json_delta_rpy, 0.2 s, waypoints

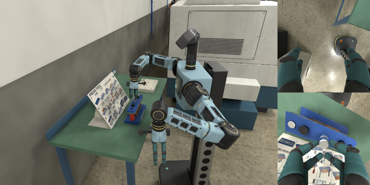R 426 -128 1027, 10 1 -100, -13 99 -1, 25, tips 18 -20 131, 19 21 131, -19 9 128, -19 -9 128. L 299 481 1081, 0 0 -100, 0 -100 0, 112, tips 19 66 131, 19 -66 131, -19 -66 131, -19 66 131. Base. Camera 379 1137 1738, 0 -88 -47, -100 1 -3

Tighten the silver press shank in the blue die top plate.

{"right": {"position": {"x": -4.5, "y": 9.5, "z": -0.4}, "rotation": {"roll": 0.4, "pitch": 0.4, "yaw": 35.0}, "grip": 0.28, "thumb": {"thumb_x": 0.0, "thumb_y": -3.1, "thumb_z": 0.0}, "index": {"index_x": 0.0, "index_y": 2.0, "index_z": 0.0}, "middle": {"middle_x": 0.0, "middle_y": 2.6, "middle_z": 0.4}, "ring": {"ring_x": 0.0, "ring_y": -3.5, "ring_z": 0.7}}, "left": {"position": {"x": 0.1, "y": -0.1, "z": 0.0}}, "base": {"forward": 0.1, "left": -0.2, "turn_left": 0.0}}
